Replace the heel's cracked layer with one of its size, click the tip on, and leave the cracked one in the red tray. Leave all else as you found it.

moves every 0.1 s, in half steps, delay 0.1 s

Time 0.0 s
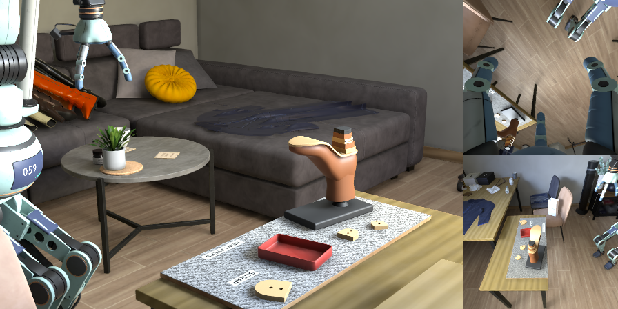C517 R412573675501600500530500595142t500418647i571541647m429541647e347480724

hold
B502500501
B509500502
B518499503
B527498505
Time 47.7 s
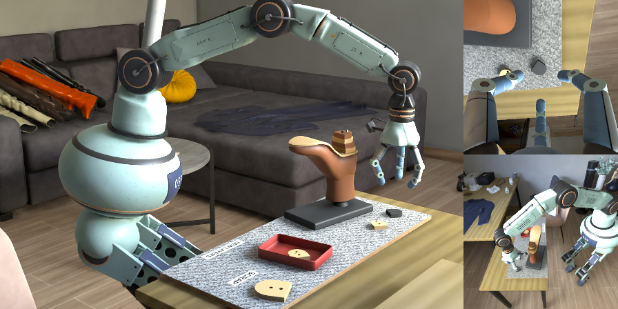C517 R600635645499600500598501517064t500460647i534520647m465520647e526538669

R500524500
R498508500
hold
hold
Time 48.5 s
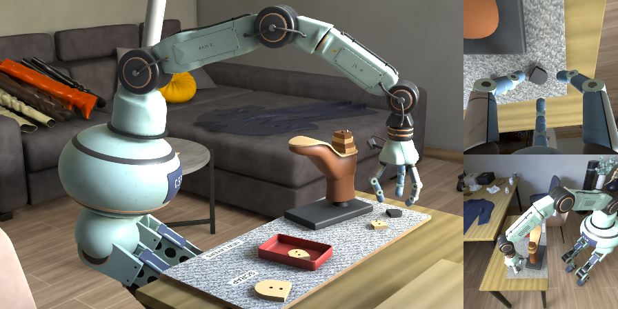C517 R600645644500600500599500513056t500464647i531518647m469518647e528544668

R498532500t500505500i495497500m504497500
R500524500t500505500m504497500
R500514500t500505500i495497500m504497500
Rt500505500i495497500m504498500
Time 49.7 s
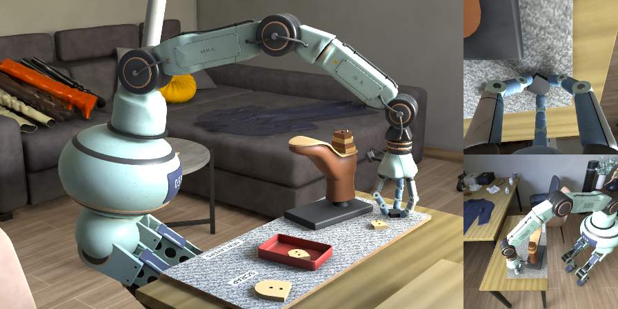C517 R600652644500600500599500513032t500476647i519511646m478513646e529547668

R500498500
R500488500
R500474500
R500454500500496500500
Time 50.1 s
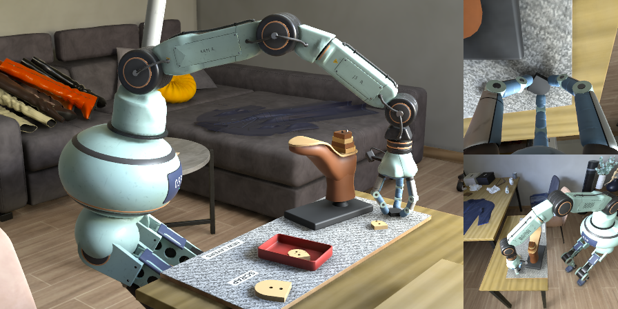C517 R600651644500600500599500513031t500476646i519511646m478513647e528547668

R498434500500490500500
R498416500500486500500
R494408501500484500500t500505498
R490406503500480502500i494496497m507496497
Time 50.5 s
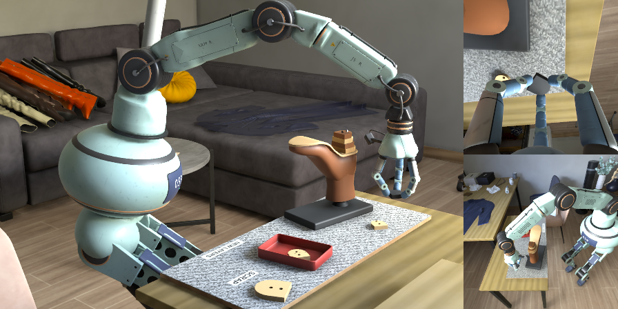C517 R600637644501600500598499519031t500476646i519511646m478513647e525538669

R486404502500478502500
R479408506502478500500t500506498i493496497m508495497
R471408507502478500500
R459414509500478502500
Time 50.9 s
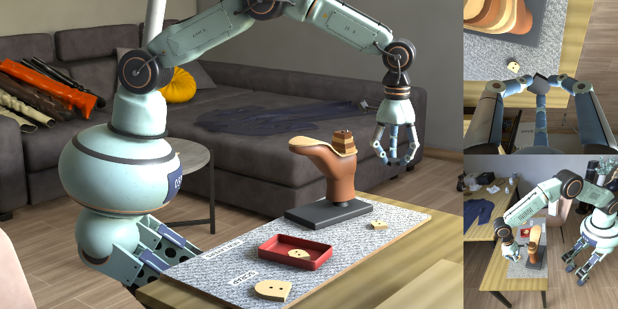C517 R596616645501600500594499535031t500477646i519511646m478513646e519524671

R448422512500478502500t500507498
R434434517500480502500i493496497
R423448521500480500500
R419470521500482500500
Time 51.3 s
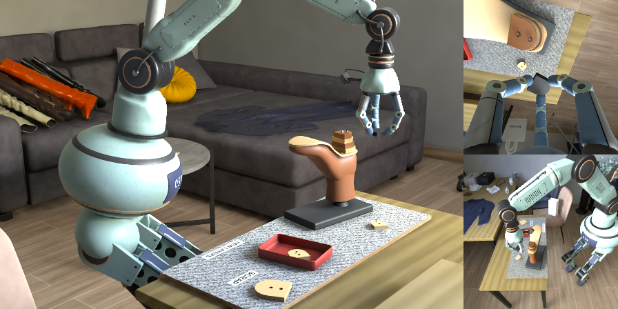C517 R583598649500600500586500551031t500477646i519511646m478513647e504504676

R423488520502486502500
R446506514502490502500
R467514508500492502500
R485512504
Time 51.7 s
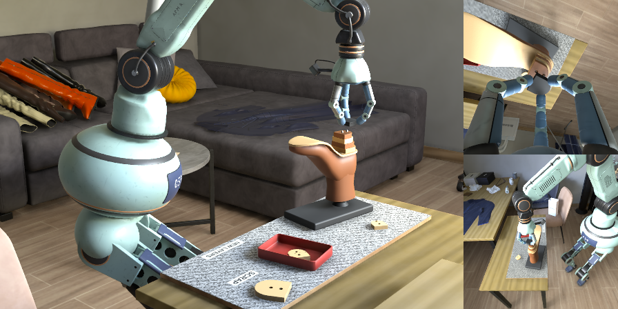C517 R569596652501600500580499559031t500477647i519511646m478513647e496497678

hold
hold
R500500500
hold
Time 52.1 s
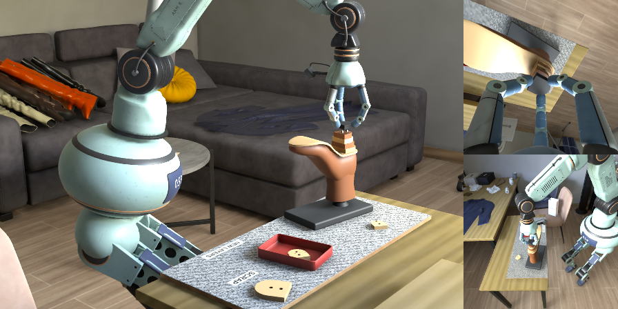C517 R567597653500600500579500561031t500477647i519511646m478513647e495496679

R498504500500498500500m509494496
R498508500
R498510500500498500500
R500512500
R500512500
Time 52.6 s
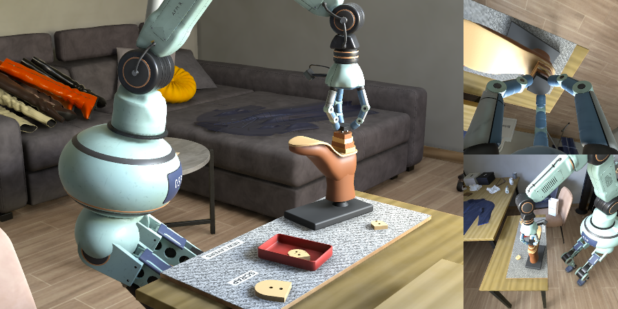C517 R567599653500600500579500562031t500477647i519511646m478513646e495496679

R500510500
hold
hold
Rt500509496i490494496m511492495
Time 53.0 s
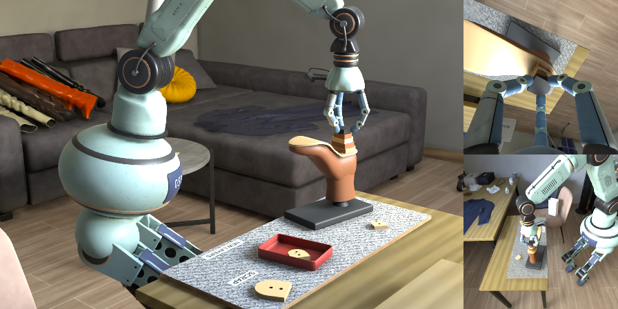C517 R567601652500600500578500562030t500477646i519511646m478513646e496497678

Rt500517492i480489489m521487489
R498508502t500525486i470483480m531481479
R500512502t500526486i470483479m532481478
R500516500i471483480
R500520500
R500524500m531481480
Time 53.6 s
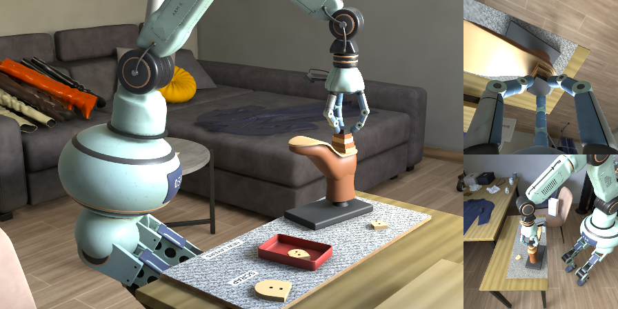C517 R567601652501600500578500562028t500479645i517511645m479513645e496497678

R500528502i470482479
hold
hold
R498516500
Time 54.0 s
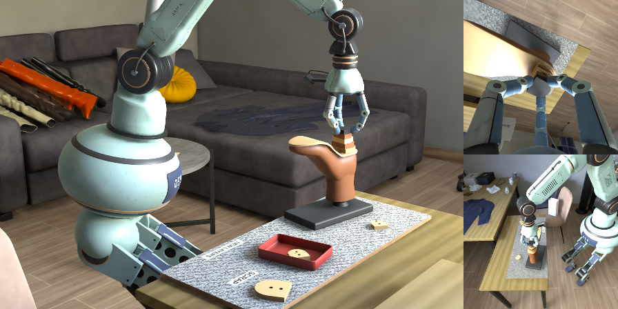C517 R567602652501600499578500562028t500478645i517510645m479513645e496497678

R498508500
R500502500
R500494500
hold
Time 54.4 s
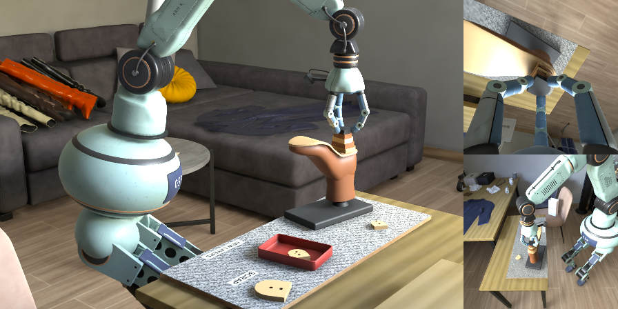C517 R567601652500600500578500562028t500479645i517510645m479513646e496497678

R500496500
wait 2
Rt500513495i484490492m518490492
R500494500t500501500i499500500m501500500
R500488500t500498500i502501500m498501500
R498484502t500496500i503502500m497502500
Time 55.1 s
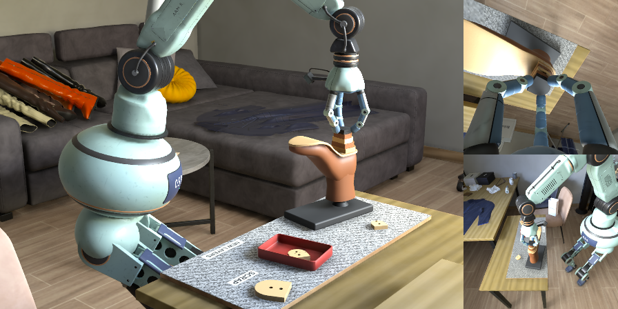C517 R567600652500600500578500562032t500476646i519512647m477514647e496497678

R498472502t500490499i510506499m491505499
R496462502t500477500i521512500m481511500
R488446503t500479500i520511500m483509500
R479432506
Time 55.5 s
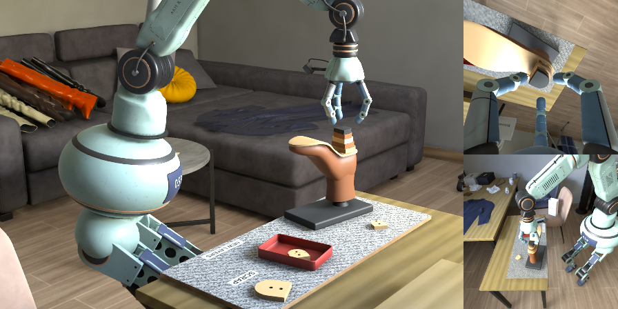C517 R565591653500600500578500562068t500458646i535521646m463522646e491494680

R475428509
R477434507
R481452506
R487468505t500499501
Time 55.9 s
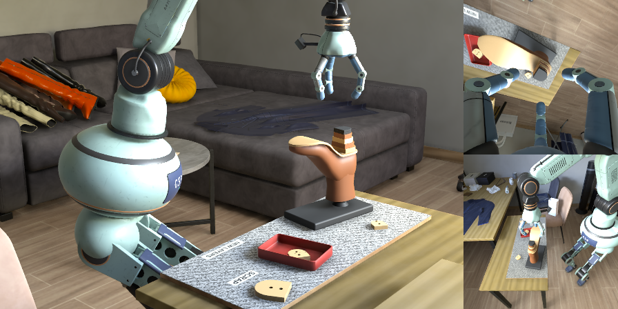C517 R560578655500600500578500562079t500453646i541524646m459524646e483489683

R494484501
hold
hold
hold
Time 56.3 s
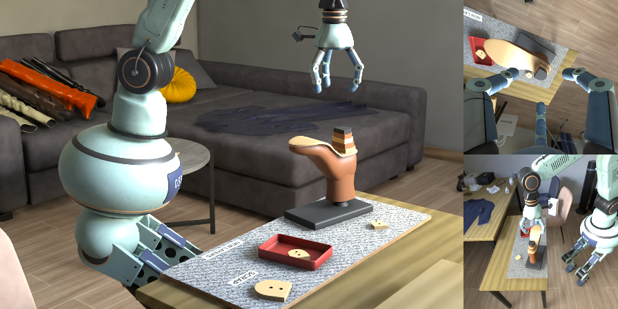C517 R559575655500600500578500562080t500452647i541524646m458524646e482488683

hold
hold
hold
hold
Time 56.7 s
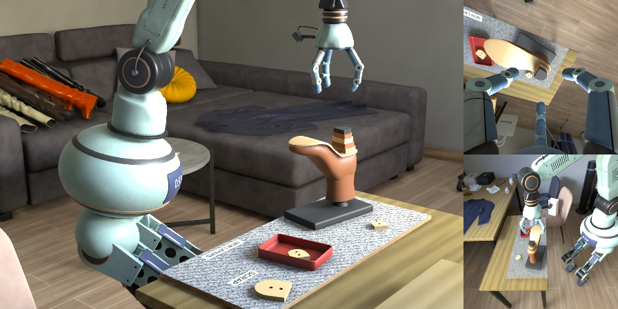C517 R559575655500600500578500562080t500452647i541524646m458524646e482488683

hold
hold
hold
hold
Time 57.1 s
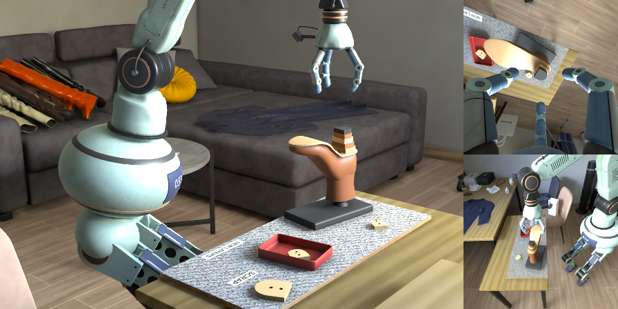C517 R559576655500600500578500562080t500452647i541524646m458524646e482488683

done
